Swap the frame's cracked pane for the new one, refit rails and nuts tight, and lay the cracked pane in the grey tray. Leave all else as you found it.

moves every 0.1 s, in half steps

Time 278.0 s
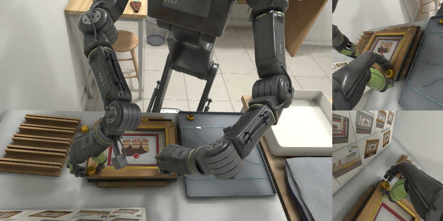C548 R456648323501600499403500477029t515527623i524572625m506570625r490540561l479539556e454585401 L512647325500600500581500441033t516476624i524428625m506429625r490460563l478461557e578602364

R500502502498446502500t499491502r500500502l501500502 L498500502500446500500r500500502l501500502
R499502504498420502500t499497501i500497500m500496500r500501504l500501503 L498498502498420500500t499497501i499500501m500502501r500500502
R497502507500406500500t498502501i500494500m500494500e407496543 L500498502498404500500t499491501i500510501m500510501r500500502
R497504505500396500500t498504500i500494500m500494500r500500502 L502498500498396500500t500494500i499512500e548540550
R496502501498422500500t498505500i500494500m500494500 L501500494498420500500t500494499i498509499m500506499
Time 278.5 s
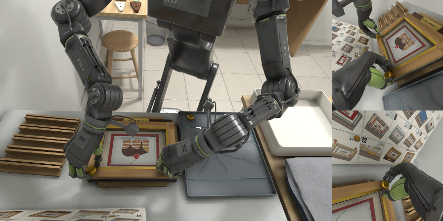C548 R455648324500600500448500414023t517527625i524565626m506564626r490540566l478539560e432584411 L512647327500600500599500516022t515470625i527431627m506435626r490460566l479462559e592612374

R498502500498466500500t498505500i500495500m500499500 L504500489498464500500t500498499m500502499
R502504498498494500500t499505500i500499500 L507500484t501485496i496510498m500508497r500500498l500499499
Rt499507498i499494498m500495498 L509500484498498500500t503473489i495515495m499514494r500500497l500500498
R502504500500530500500t501521493i498489496m500488495r500500498l501500498 L507500484496526499500t504467485i494519493m499518492r500500497l501500497
R500506500500574500500t503525490i498486495m500487494r500500497 L507500484496570499500t501472487r500500497l501500497
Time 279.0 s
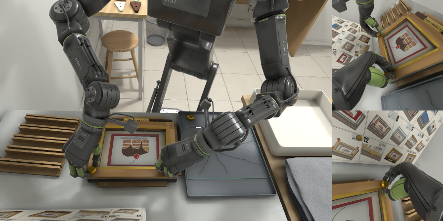C548 R456648324501600500447500415016t514530624i524563626m506559624r490540565l479539559e431585412 L511648328500600501599500514004t522459621i524441624m506437624r490460563l479461557e592612375

R502504500500598502500t504525490i497485495r500500497l501500497e585508455 L507498484498594498500t497478489r500500497
R502504500500598502500t508526490m499490495r500500497 L506498487498594498500t494483492i499507498r500500497l500500498
R500504502500590502500t512526490i496485495m499488495r500500497l500500498 L504498489498584500500t493488495m499513495r500500497l500500498
R499502506500558502500t517525491i496487495r500500497l500500498 L504496491498552500500t491493498i499508498m499511496l500499498
Rt521522492i496490496m499488496r500500497l500500498 Lt489499501i499506499m499507498r500499497l500499498
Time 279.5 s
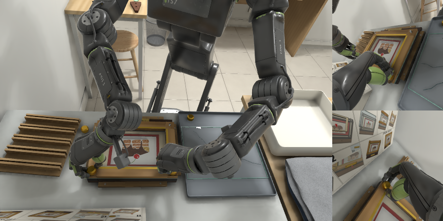C548 R456648323500600499403500475013t503533622i526559625m507562624r491540560l479539555e453585401 L511647326500600501581501442000t529448618i523442624m506442624r490460559l479460553e579603365

Rt521515496i496494497m499491497r500500497l500501498 L505496493498502498500t488504503i500504500m500505499l500499498
Rt519511498i496495498m499492498l500501498 Lt488507503i500502500m500503499
Rt517512497i495493497r500501498l500501498 Lt487510504i500501500m500502499r499499499l500499499
Rt513511498i497493498m500492498 Lt490511504i500501500m500501499
Rt499504499i499497499m500497499r500500501l500500501 Lt490515505i501498500m500498500r500500501l500500501
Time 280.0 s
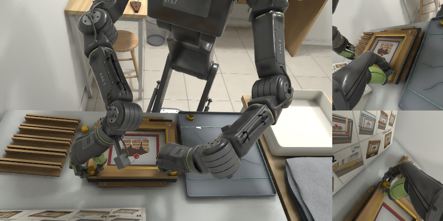C548 R456648323500600499403500475015t518532624i526561625m506563625r491541557l478541552e454585401 L511647327500600501581501441000t528449618i523441625m506442624r490458557l478459551e578603364

Rt489499499i501501500m500501500 Lt489522506i501492501m501492501r500501504l500501503
Rt489497499i500504500m500503500 Lt488527506i501489501m500489501r500501508l501502507
Rt492495499i500506500m500505500 Lt487529507m500490501
Rt499492500i499509500m501508500r500500502l501499502 Lt484533506i500493500
Rt504492501i497507500m501506500l501498503 Lt482536506i500498500r500500502l500500502
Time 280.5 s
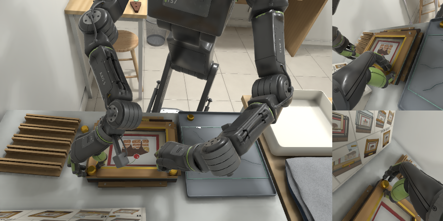C548 R456648324500600499403500477026t509528623i527568625m506569625r491540559l479540554e454585401 L512647327500600501581500441014t527459620i524430625m506430626r490459565l479461558e578603364

Rt505492502i497503500m500501501r499501504 Lt480535504
Rt506493502r499500504l500499502 Lt491511500i500501500
Rt508493502m500498500r500500504l500500502 Lt502493500
R500504502498494500500t508495502r500500502 L500500502498496500500t506488500
R500504500498462500500t507496502r500500502l500500502 L502500500500470500500t505490500i499501500
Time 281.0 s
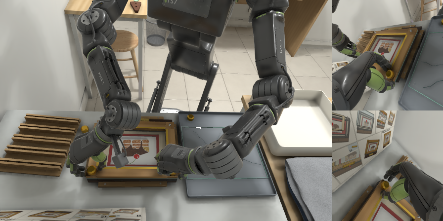C548 R456648323501600500404500471033t515522624i524571625m506570625r490540565l479539558e453585402 L512647325500600500583500445036t513480625i524429625m506429625r490460566l479461560e579603364

R500504500498426500500e415502533 L502500498500440500500m501500500
R498504502498404500500t500510500i500490500m500496500 L502498500500424498500t501489500i500505500m500505500
R498504502498390502500t496506499l500501501 L500498502500414498500t501489500
R495504505498412502500t495507499i499495500m500496500 L500498502498430500500t500495500i500505500m500505500
R495504505498458500500t496505499i499498500m500496500 Lt500497500i500505500m500505500
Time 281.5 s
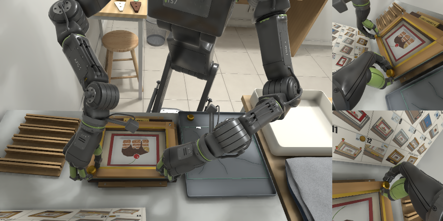C548 R456648323500600500451500413021t519528624i524562625m506566625r490540566l478539560e430585412 L513647325501600500600499503020t515469625i524434626m506434625r490460566l479461560e592610372

Rt496498500i500499500m500496500 Lt500500499i500501500m500503500
Rt496499500i500499500m500501500 L500500500500502500500t501486496i499506498m500505498r500500499l500500499
R494504503498528502500t498512497i499494498m500496498r500500499l501500498e518502488 L500500500500522500500t503474490i498512496m499510495r500500497l501500497
R495504505500572502500t500525491i498488495m499490495r500500497 L498500500500554500500t504466485i497517494m499514493
R496506503500596500500t502534485i497484493m499486493l501500497 L496500501500574500500t503471487i498515494m499512494r500500497l501499497
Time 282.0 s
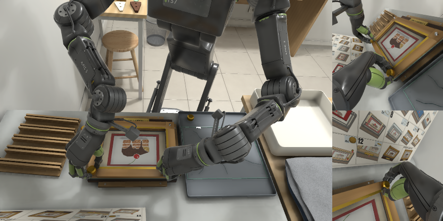C548 R456648323501600500428501431016t514531624i524560625m506563624r490540564l479539558e435585410 L512647324500600500598500479014t517466624i523435625m506439624r490460563l479461557e589608370

R494504503500600502500r500500497e597502454 L496500503500576498500t501476490i498514495m500509496r500500497l501499497
R493504505500590502500t509532486i497485494m500485493r500500497l501500497 L497500505500570498500t499471487i498518494m500509495
R493504507498560502500t513531487m500484493r500500497 L499498506500546498500t498469485i498521493m500510495r500500497l500500498
Rt516531487i498487495r500500497l500500498 Lt496469486m500509496l500500498
Rt518529488i498489496r500501497l500500498 L500498508498504498500t495470486r500499497l500500498
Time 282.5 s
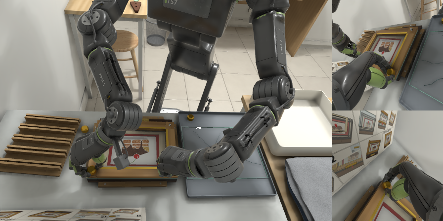C548 R456648322501600499403500475013t507532623i524557624m507564624r490540560l479539555e453585401 L512647324499600500582501442013t521466624i522434625m505441623r490460559l479460553e578602364

R494504509500504502500t519527489i497490496m499485494l500500498 Lt494470486m500508496l500499498
Rt519525491i497491497m499486495r500501498l500501498 Lt493471487i499517495m500507497r500499498
R493504507t518523492m499487495 Lt493473488i499516495m501506497r500499499l500499499
Rt514518494i498492497m499490496 Lt494479492i500513497m501505498
Rt504507499i499497499m500496499 Lt498492498i500505499m500502499
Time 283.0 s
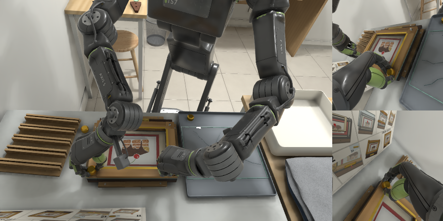C548 R456648323500600499403500476014t511531623i525558625m507563624r490541557l479540552e453585401 L512647324499600499581500442014t519466624i523434625m506440624r490458557l478459551e578602364

Rt498500500i500501500m500501500r500500501l500499501 Lt501501500i500499500m499500500r500501501l500501501
Rt498498500i500503500m500503500 Lt501502500i499497500m499497500
Rt499496500i500505500m500505500 Lt501504500i499495500m500495500
Rt502492500i500510500m500509500r500500502l500500502 Lt498510500i500491500m501490501r500500503l501501503
Rt504492500i500511500m500504500r500498503 Lt497510500i501490500m501489501r500500504l501501503
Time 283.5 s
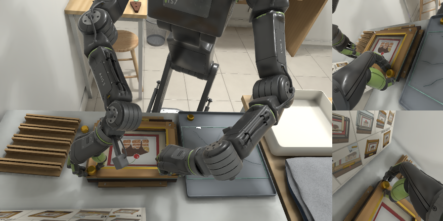C548 R456648323500600500403500477026t511527623i525566625m507571625r491541559l478540554e453585401 L512647325500600500581500441030t519475624i522427625m505432625r490459559l479461554e578602364

Rt505492501i499510501r500499506l500501504 Lt496506500i502492500m501494501
R500504502498496500500t505492502i499503501m500499501l500500503 Lt497501500i502499500r500500502l500499504
R500502502498464500500t506493502i499499500l500500503 Li501506500r500500502l500500503
R500502502498428500500t506493502r499501502l501499503 Ll500500504
R498504502498406500500t501507501i500490500m500495500e405500543 Lr500500502l500500502
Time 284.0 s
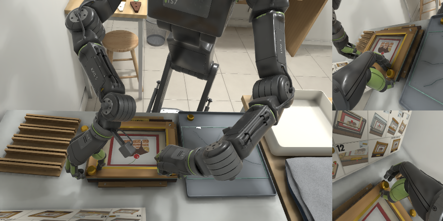C548 R455648323501600499417500445033t519523624i524570625m507571626r490540565l479539559e444586405 L512647325500600500581500441036t515478624i524425626m506428625r491459563l479461559e578602364

R500504502498392500500t497509501i500490501m500494500r500500501 Li499504500r500500502l500500501
R499504504498406502500t495509500i500496500m500494500 Li499504500
R495504505498452502500t495502500i500497500m500499500 Li500503500r500500502
Rt496509497i499494498m499495498r500500499l500500499 Li500503500
R492504502498502500500t498522491i498488496m499490495r500500497l500500497
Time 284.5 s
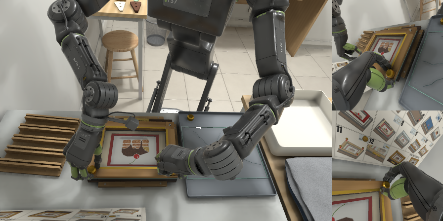C548 R457648323501600500455500410016t520531624i524561625m506563625r490540565l479539559e430585413 L512647325500600500581500442034t515478624i524429626m506428625r491459566l478461559e578602364

R493504504500524500500t499530486i497485494m499486493 Li500502499
R493504504500566502500t500530486i497485494r500500497l501500497e549504470 L500500502
R491504504500596502500t500530487i497484494m500485494r500500497e579504454
R489504506500600502500t503530487r500500497l501501498 Li500498500
R489504508500594502500t507530487i498487495r500500497l500501498 Lm500501500
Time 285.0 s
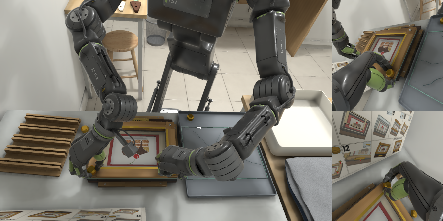C548 R457648322501600499410500457013t511532623i523557624m508564624r490540561l479540555e444586405 L512647324500600500581500441034t515478624i524430625m506428625r491459566l478461559e579602364

R490506510500564502500t510527489i499491497m498486495r500500497l500500498
R490506512500528502500t512523491i499494498m497488496l500500498
Rt513520493i499496498m497489496r500501498l500501498
Rt513518494i499497499m498490497
Rt511515496i499497499m499492498 Lt500503500i500497500m500497500
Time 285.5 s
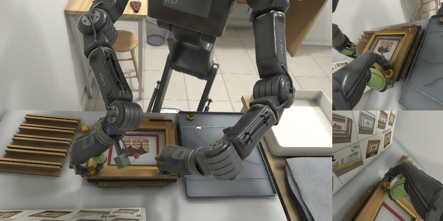C548 R457648323500600499403500475014t513532623i525559625m506564625r491540558l479541552e453585402 L512647325500600499581500441034t515478624i524429625m506429625r491459566l478461559e578602364

R493506507500504500500t503506498i499497499m501497499 Li500496501
Rt497500500i499499500m501502500r500499501l500499501 Lm500496501
Rt497498500i499501500m501504500 Li500497501
R493506507t498496500i499503500m500505500 Li500497500m500499500
R493506507t500487500i500515500m500512500r500500502l500500502 Li500497500
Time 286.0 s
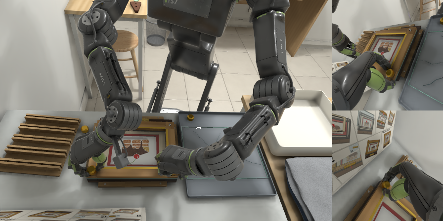C548 R456648323501600499403500476021t513529623i524561625m507569625r491540558l478540553e453585402 L512647325500600500581500441040t515481624i524426625m506426625r491459566l478461559e578602364

Rt501486500i499517500m500508500l501498503 Li500497500
Rt501486500i499517500m500503500r499501504l501499505
Rt501488501i499504500r499500504
Rt501489501i500498500l500500503 Li501500500
Rt501491502r500500502 Li500501500
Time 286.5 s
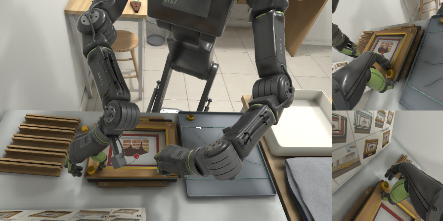C548 R455648324501600499403500477041t515519623i523576625m507575625r490540564l479539558e453585402 L512647325500600499581500441041t515481624i524424625m506426625r491459566l478461559e578602364

R504498501i500498501r500500502l500500501 L500492502i500502500
R503488504 L500484502
R503480504t500496501 L498478500
R498474502t500503500 L499476504
R494480511498492500500t499507500 L503480518500498500500
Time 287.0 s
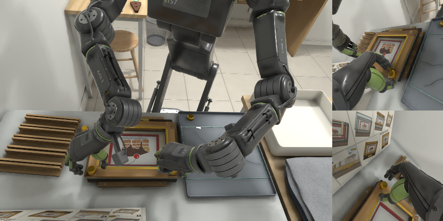C548 R456645324500600499403500477047t516512625i523574626m507574625r490540565l479539559e451584402 L512644325500600499581500441040t515481624i524426625m506425625r491459566l478461559e579601363

R489488525500480500500 L511486535500492500500
R484494542500464500500e418504537 L517492558500486500500
R479494557498448500500e394500553 L526494579500482500500
R472496573500436500500 L533494597500476500500
R468498586500424500500 L538494613502472500500
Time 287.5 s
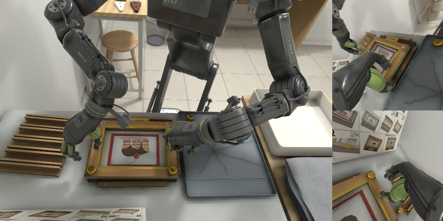C548 R451644336500600499419499442041t515518625i523574626m507574625r490540565l479539559e427585415 L518642341500600499589499454040t515481624i524426625m506425625r491459566l478461559e596608372

R467498590500420500500 L540492621502472502500
R467498590500420500500e402472613 L538494621500472500500e587512570
R471498581500426500500e421466605 L536496609500474500500
R475498568500436500500t500502500i500499500e442470591 L531496594502478502500t500499500i500501500m500501500
R480506553500448498500m500499501e463478570 L525506575502482500500t500496500i500502500
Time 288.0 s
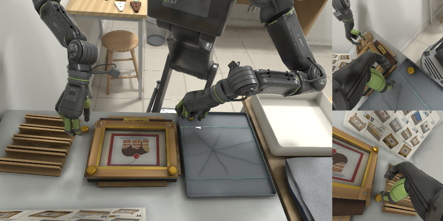C548 R442644360499600499481499402040t515519625i523574626m507574625r490540565l479539559e403579443 L529641373500600499598500480039t515480624i524426625m506426625r491459566l478461559e619609390

R484520542500460498500 L522522559502486500500t500491498i500504499m500504499r499500498l501500499
R486532533500468500500m500499500 L518532548500488500500t499500500i499500500m500501500r499500500l501500500
R489538527500476500500 L513536536500492500500t500503500i500499500
R493526518500486500500 L509526525500496500500r500500501l500500501
R500510508500494500500 L504510511500498500500
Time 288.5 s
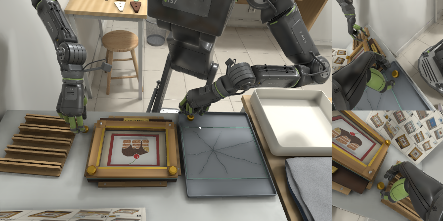C548 R439652367500600499504499400038t515520625i523573626m507573625r490540565l479539559e399578453 L533649383500600499599500488037t515479624i524427625m506427625r490460566l479461560e627609400

R500500502
hold
hold
R502504500502500500500 L496506503
R504514499 L492520502
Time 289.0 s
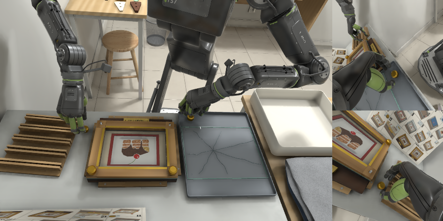C548 R439652367500600499504499400038t515520625i523573626m507573625r490540565l479539559e399578453 L532650383500600499599500488037t515480624i524427625m506427625r490460566l479461560e627609401

R504522499 L494526501
R502522500 L498528500
R500518500 L500524502
R500514502 L500518502
R500508502 L500510502
